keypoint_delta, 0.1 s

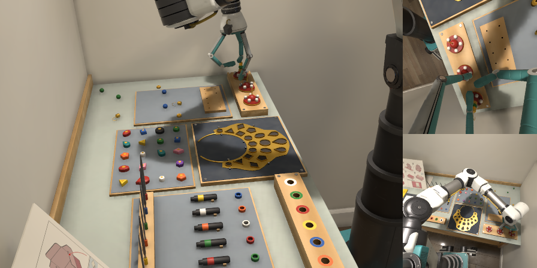R 98 594 1296, 12 98 -12, -71 17 68, 9, tips 0 0 200, 13 8 146, -14 8 146. Base. Camera 658, -2 53 85, 100 4 0

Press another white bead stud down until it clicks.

R500510500500499500500499500t500499499i500500500m500500500 B500500500
